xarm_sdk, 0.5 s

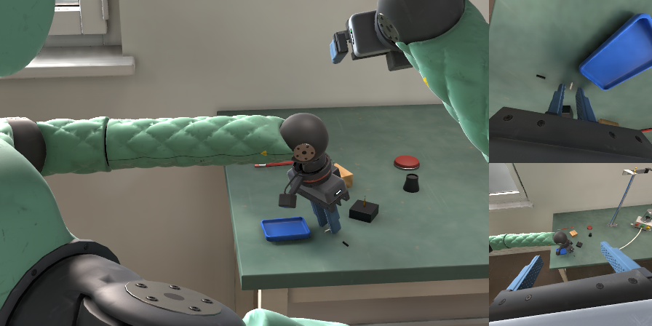R 658 -152 468, 71 51 -49, 64 -75 15, 110. L 910 40 18, 33 -11 -94, 31 95 0, 22. Camera -284 -576 798, 74 50 -44, 56 -83 0
right.set_servo_cartesian([658.2, -152.5, 468.2, 163.2, -59.1, 55.1])
right.set_gripper_position(850)
left.set_servo_cartesian([909.7, 40.1, 18.2, -179.7, 20.3, 161.8])
left.set_gripper_position(170)

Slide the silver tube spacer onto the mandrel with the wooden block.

right.set_servo_cartesian([657.9, -152.2, 468.4, 163.0, -59.1, 55.3])
left.set_servo_cartesian([909.1, 40.2, 13.2, -179.8, 20.3, 161.8])
left.set_gripper_position(1)
